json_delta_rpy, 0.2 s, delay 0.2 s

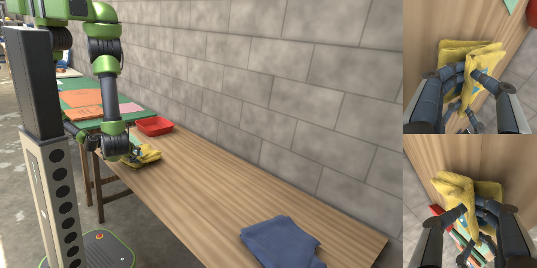R 341 -57 84, 66 16 -73, -75 4 -66, 4, tips 0 -10 142, 12 12 144, -12 11 144. L 335 59 83, 68 -8 -73, 73 12 67, 3, tips 0 8 142, 12 -12 145, -12 -11 144. Base. Camera -494 -1199 850, 72 57 -39, 64 -76 7

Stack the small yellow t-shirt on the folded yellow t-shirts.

{"right": {"position": {"x": -0.9, "y": -0.4, "z": -1.2}, "rotation": {"roll": 0.0, "pitch": -0.3, "yaw": 0.0}, "grip": 0.00}, "left": {"position": {"x": -1.3, "y": 0.3, "z": -1.2}, "rotation": {"roll": 0.0, "pitch": -0.4, "yaw": 0.0}, "grip": 0.00}}
